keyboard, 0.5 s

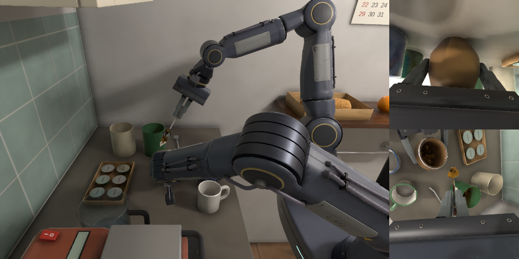R -43 344 734, -45 89 -2, -88 -44 16, 7. L -64 513 648, -2 65 76, -100 0 -3, 90. Camera 563, 2 48 88, 100 -3 0

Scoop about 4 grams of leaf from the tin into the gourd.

R> a20 r6 w32 k9 e17 l6 x6 L> x8
